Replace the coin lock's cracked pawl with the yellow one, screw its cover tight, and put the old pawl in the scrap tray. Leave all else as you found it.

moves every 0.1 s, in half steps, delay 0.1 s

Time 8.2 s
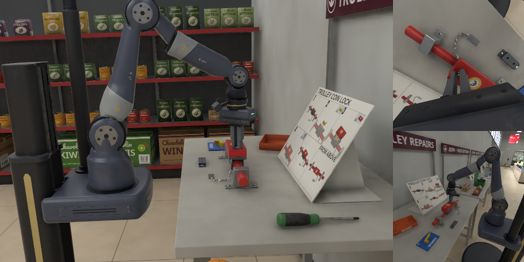C514 R529585538500600501407500538009e460478527

R496498494498384498500
R498500494498382500500
R498500494498384500500
R498500496498386498500
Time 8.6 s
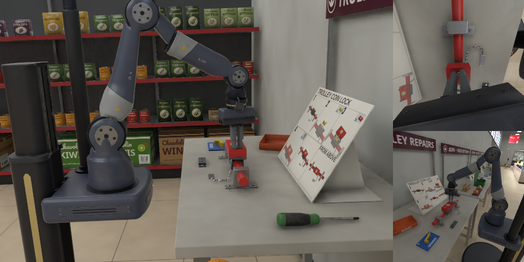C514 R529585538500600500413500451009e460478527

R498500496498410498500
R498500496500458500500
hold
hold
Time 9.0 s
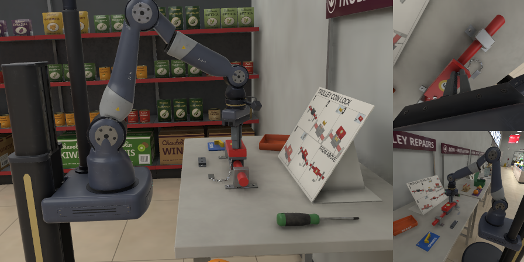C514 R529585538500600500448500414009e459478527

R500500496500550500510
R500500496500600500508
R498500496498616502500
R498498498500616502500
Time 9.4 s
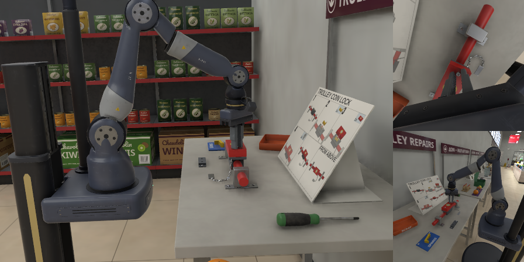C514 R529585537500600500415500447017e460478527

R500498500500618500500
R500500498500618500500
R498500500500618500500
R498498500500618500500
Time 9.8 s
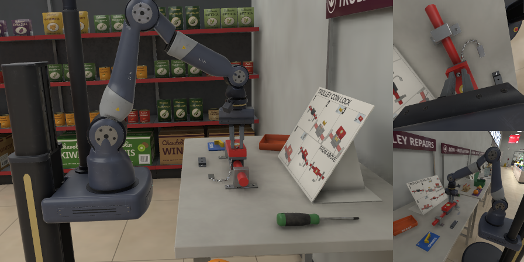C514 R529585537500600500406500534017e459478527

R500498498500616500500
R500500498502616500500
R498500498502616500500
R498498500500620502500
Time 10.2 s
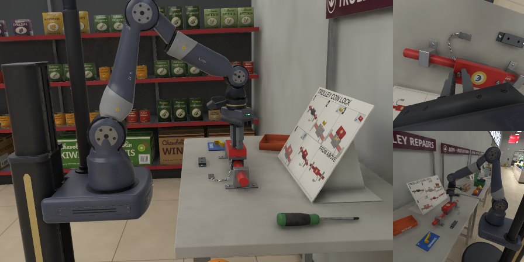C514 R529585537500600500468500595017e459478527

R500498500500618502500
R500500500500618500500
R498500498500618500500
R498500498502616500500
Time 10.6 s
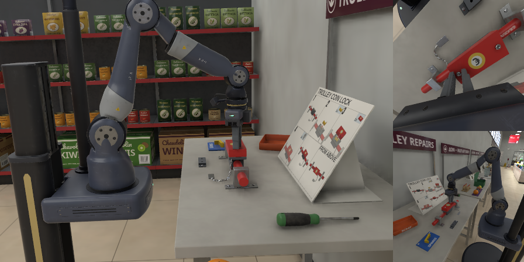C514 R529585537500600500554501584017e460478527

R498498498502618500500
R498498500500618500500
R500500500500616500500
R500500498500618500500
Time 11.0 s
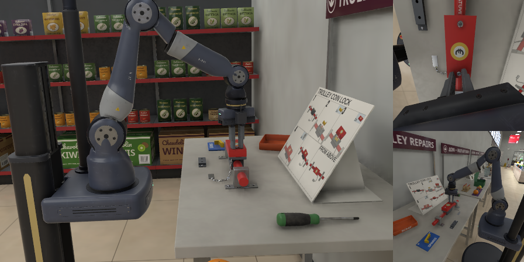C514 R529585537500600500600500510017e459478527

R500498498500616500500
R498498500500608500500
R498500500500568500500
hold
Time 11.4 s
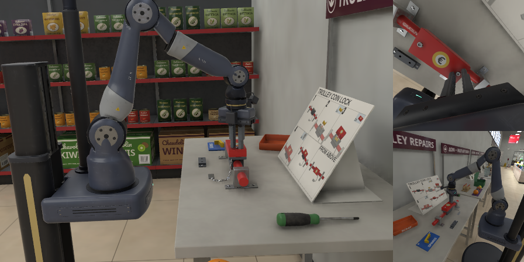C514 R529585537500600500575500434017e459478527

R500500498500504500500
hold
hold
R498498500500498500483
